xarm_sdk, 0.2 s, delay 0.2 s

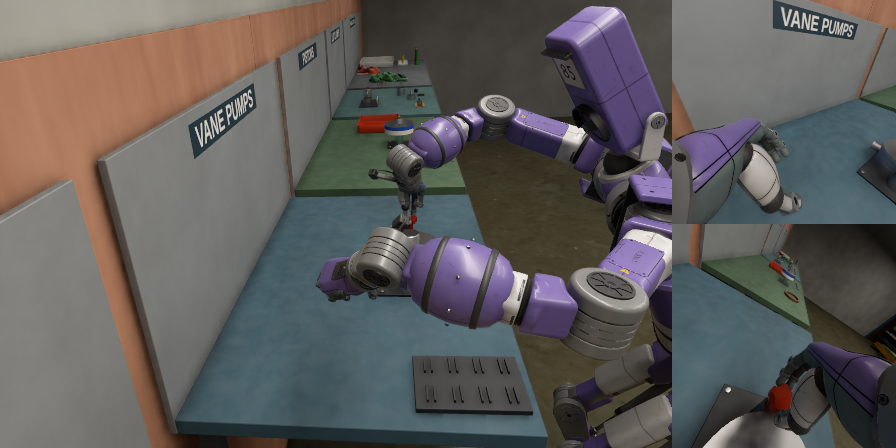R 573 -161 117, 0 0 -100, -3 -100 0, 32, tips 9 23 123, 25 68 125, 8 71 125, -10 43 55. L 576 346 193, -5 -57 -82, -100 9 0, 53, tips 15 -13 124, 24 -81 126, 6 -81 125, -10 -40 66. Base. Camera 326 1105 698, 31 -85 -42, -95 -31 -6
right.set_servo_cartesian([572.8, -161.4, 117.3, 179.8, -0.1, -1.9])
right.set_gripper_position(280)
right.move_thumb(8.8, 23.2, 123.5)
right.move_index(25.1, 68.3, 124.7)
right.move_middle(7.9, 71.4, 125.3)
right.move_ring(-10.0, 43.0, 55.2)
left.set_servo_cartesian([575.6, 346.4, 192.8, 179.9, -35.0, -94.9])
left.set_gripper_position(466)
left.move_thumb(15.2, -13.0, 124.4)
left.move_index(23.8, -80.6, 125.5)
left.move_middle(6.2, -80.6, 125.5)
left.move_ring(-9.8, -40.4, 65.7)
base.move(0.0, 0.0, 0.0)

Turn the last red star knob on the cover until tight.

right.set_servo_cartesian([571.8, -160.3, 117.1, 180.2, 0.2, -17.4])
right.set_gripper_position(142)
right.move_thumb(24.7, 64.2, 105.4)
right.move_index(20.9, 48.4, 117.9)
right.move_middle(5.6, 48.3, 115.3)
right.move_ring(-9.9, 42.6, 55.6)
left.set_servo_cartesian([575.5, 346.7, 192.6, 179.9, -35.1, -95.0])
left.set_gripper_position(467)
left.move_thumb(15.1, -13.0, 124.4)
left.move_index(24.0, -81.0, 125.5)
left.move_middle(6.3, -80.7, 125.5)
left.move_ring(-9.9, -40.9, 64.9)
base.move(0.2, 0.2, 0.0)
